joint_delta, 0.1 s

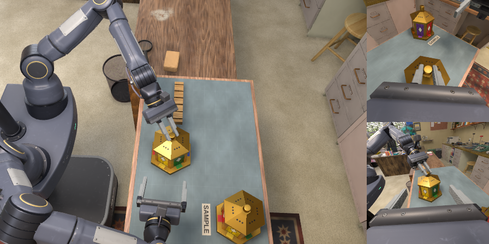R joints 34 45 16 69 41 87 63, 553 -227 215, 8 96 -27, 100 -8 0, 110. L joints 19 53 55 99 105 -25 16, 569 -30 165, 46 -62 -64, -80 -59 0, 22. Torso joints 541. Base. Camera 567 -553 1100, 4 53 -85, 100 2 6

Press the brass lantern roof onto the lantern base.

R500501500501500499499500 L521472535511536475482540 B500500500
